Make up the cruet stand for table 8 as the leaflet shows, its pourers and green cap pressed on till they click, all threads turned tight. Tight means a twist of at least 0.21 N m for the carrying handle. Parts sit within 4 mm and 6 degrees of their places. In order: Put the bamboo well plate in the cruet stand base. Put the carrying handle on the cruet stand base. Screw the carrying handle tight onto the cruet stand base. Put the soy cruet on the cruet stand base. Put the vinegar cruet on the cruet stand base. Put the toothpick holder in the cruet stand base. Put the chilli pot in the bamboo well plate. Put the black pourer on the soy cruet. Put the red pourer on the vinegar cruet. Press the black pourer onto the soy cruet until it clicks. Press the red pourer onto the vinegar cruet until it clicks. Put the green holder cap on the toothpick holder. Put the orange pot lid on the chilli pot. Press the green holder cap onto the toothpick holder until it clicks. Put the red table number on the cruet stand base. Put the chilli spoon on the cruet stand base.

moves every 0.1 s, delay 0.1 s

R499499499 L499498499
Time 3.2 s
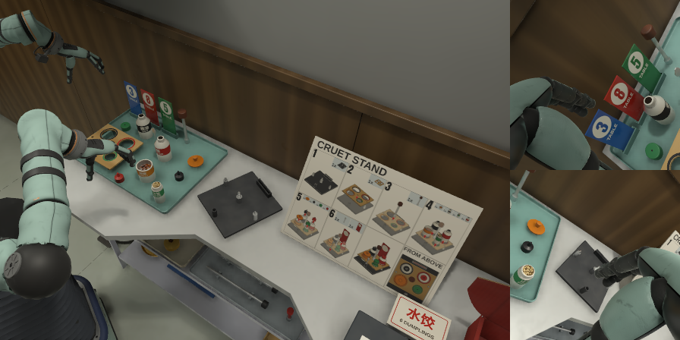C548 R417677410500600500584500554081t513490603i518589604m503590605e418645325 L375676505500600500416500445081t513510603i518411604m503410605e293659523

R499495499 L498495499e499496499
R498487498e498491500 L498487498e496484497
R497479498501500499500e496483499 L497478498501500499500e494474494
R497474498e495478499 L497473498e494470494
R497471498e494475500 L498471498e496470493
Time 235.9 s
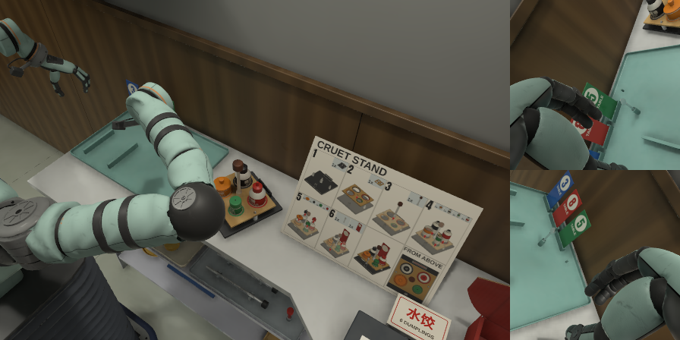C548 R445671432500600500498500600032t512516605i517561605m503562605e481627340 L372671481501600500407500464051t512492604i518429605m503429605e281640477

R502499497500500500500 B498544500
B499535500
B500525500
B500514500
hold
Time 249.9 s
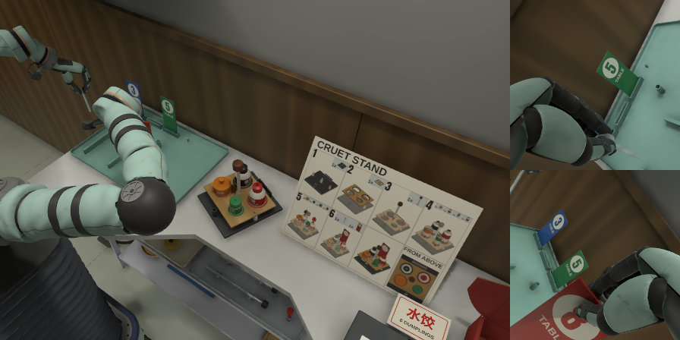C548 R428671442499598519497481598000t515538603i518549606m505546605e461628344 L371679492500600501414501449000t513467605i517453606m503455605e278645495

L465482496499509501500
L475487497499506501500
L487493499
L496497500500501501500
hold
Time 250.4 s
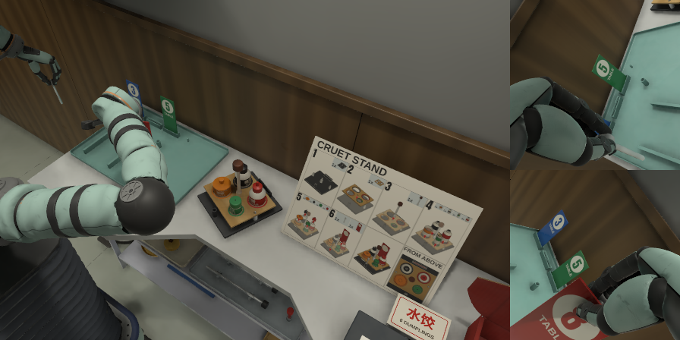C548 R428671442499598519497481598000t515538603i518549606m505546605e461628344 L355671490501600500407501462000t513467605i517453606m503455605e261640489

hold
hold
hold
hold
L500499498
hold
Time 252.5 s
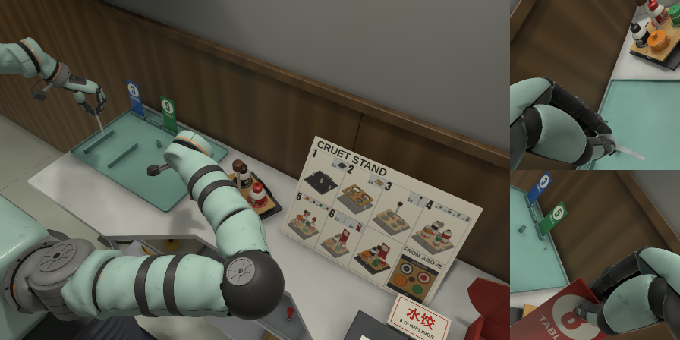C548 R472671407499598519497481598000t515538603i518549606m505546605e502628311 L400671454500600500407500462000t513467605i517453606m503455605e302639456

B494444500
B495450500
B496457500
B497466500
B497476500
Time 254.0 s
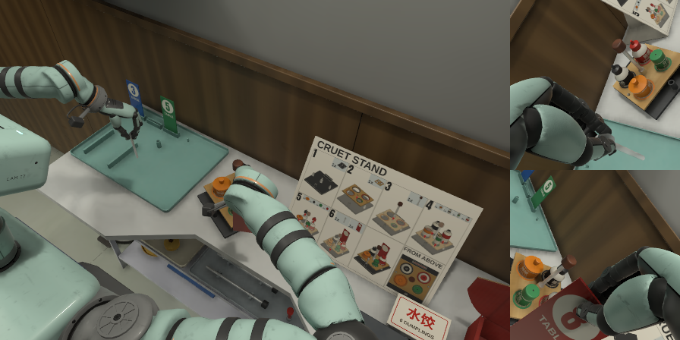C548 R498671386499598519497481598000t515538603i518549606m505546605e531628288 L425671433500600501407500462000t513467605i517453606m503455605e331639433

L509505497500499500500
L522511494499498500500
L533516492499497500500
L540521490499496499500
L543524489499496499500
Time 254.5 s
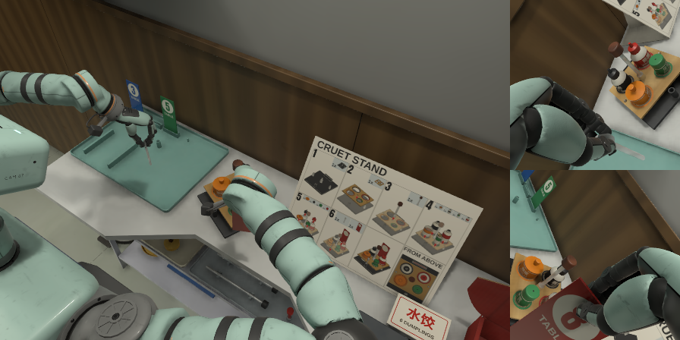C548 R498671386500598519497481598000t515538603i518549606m505546605e531628288 L436677431499600499409499459000t513467605i517453606m503455605e340643437

L544524489499496499500
L544523489500496499500
L544524488500496499500
L544524489499496499500
L543525490499496499500
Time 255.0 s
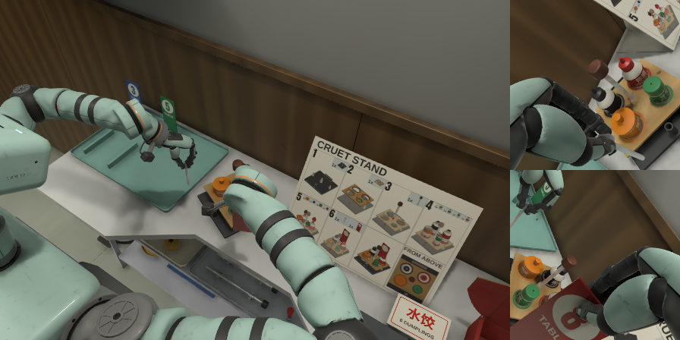C548 R498671386499598519497481598000t515538603i518549606m505546605e531628288 L461692425500600497412498452000t513467605i517453606m503455605e367652439

L533529491499497499500
L521532494500498499500
L509529497
L501523499
L498512500
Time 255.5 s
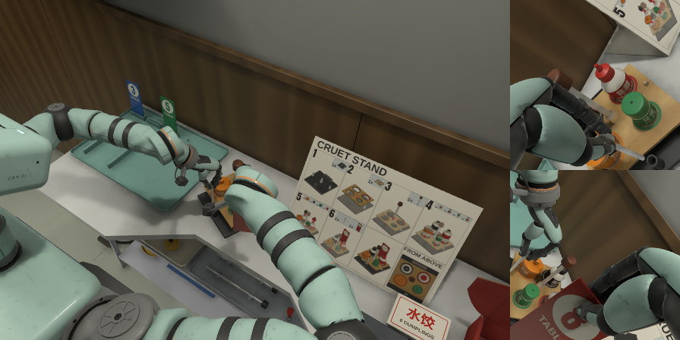C548 R498671386499598519497481598000t515538603i518549606m505546605e531628288 L474709423500600496414498449000t513467605i517453606m503455605e382665435

L498503499
hold
hold
L499501499500502499500
L499504499500504499500
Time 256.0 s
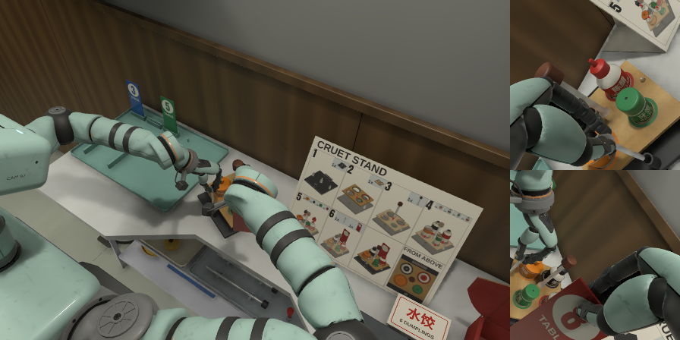C548 R498671386499598519497481598000t515538603i518549606m505546605e531628288 L474711422501600496413499450000t513467605i517453606m503455605e382666435

L499505499500504499500
L499504500500504500500
L498504500499503500500
L498505499
L499507499
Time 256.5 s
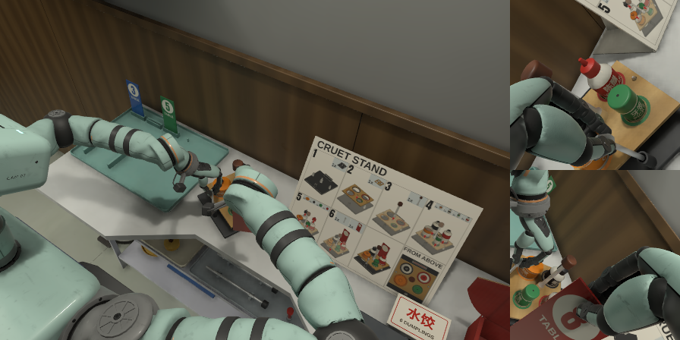C548 R498671386499598519497481598000t515538603i518549606m505546605e531628288 L474714422501600495411499455000t513467605i517453606m503455605e381668435

L499510500
L499511500
L498510499
L498506499
hold
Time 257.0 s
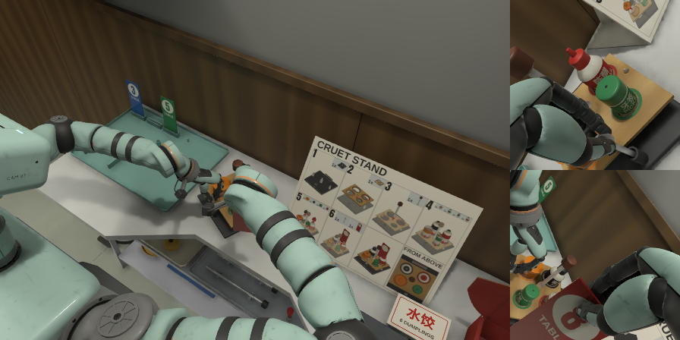C548 R498671386499598519497481598000t515538603i518549606m505546605e531628288 L474720422501600495411499455000t513467605i517453606m503455605e381672434

hold
Lt498505500i500496500m500496500
Lt499504499i499496500
Lt500503499i498496500m501496500
Lt499506500i499496500m501496500
Lt498509500i501496500m500496499
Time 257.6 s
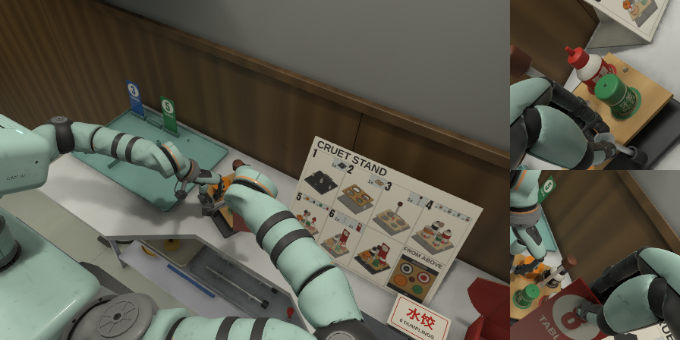C548 R498671386499598519497481598000t515538603i518549606m505546605e531628288 L474720422501600495411499455008t512471604i516449606m504451605e381672434

Li502496500m499496499
Lt498504500i501496500m499495500
Li501496500m500494501
Li500495500m500494501
hold
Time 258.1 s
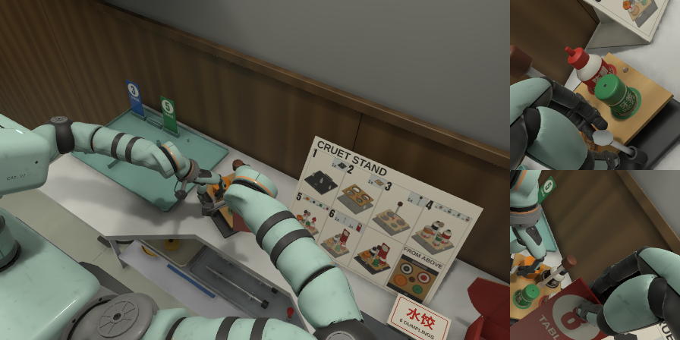C548 R498671386499598519497481598000t515538603i518549606m505546605e531628288 L474720422501600495411499455022t510479604i517444605m503444605e381672434

Li500498500
hold
R499498501500501500500 L499497500
R500498509500504500500 L499488500
R502499519501508499500 L498476500
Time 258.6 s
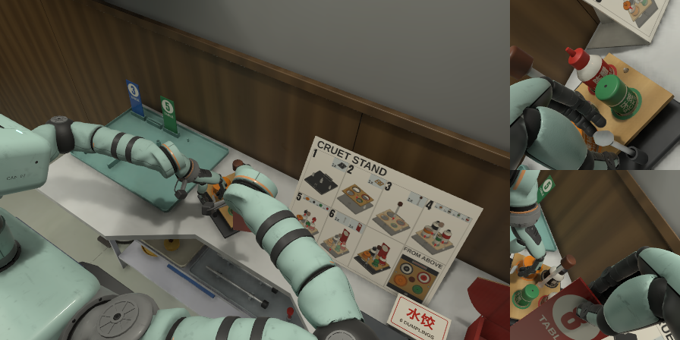C548 R498671386499598519498481598000t515538603i518549606m505546605e531628288 L474719422501600495411499455026t510479604i517440605m503440605e381672434

R504500530501512499500 L492467501
R505499538501515499500 L484462504501501500500
R505499541501517498500 L473463506
R506499542501518498500 L464467508501502500500
R506499542502518499500 L459469508
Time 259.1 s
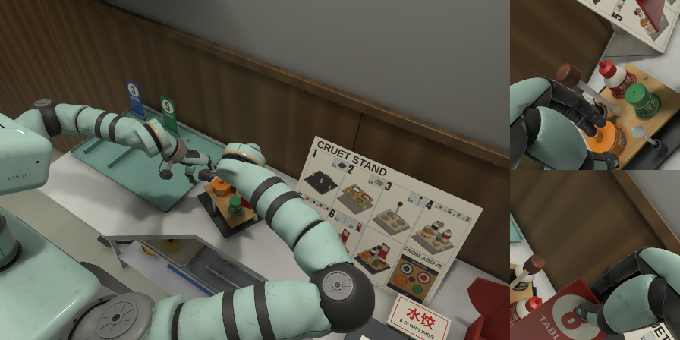C548 R502671405506598519523480595000t515538603i518549606m505546605e532629308 L466702424502600496410500456026t510479604i517440605m503440605e375662437

R506499542502518498500 L458470508500502501500
R506499542502518498500 L459470508501502501500
R507499542502518498500 L459470509501502501500
R507499541502518498500e476498546 L459470509
R507500541502518499500e473500544 L459470509500502501500
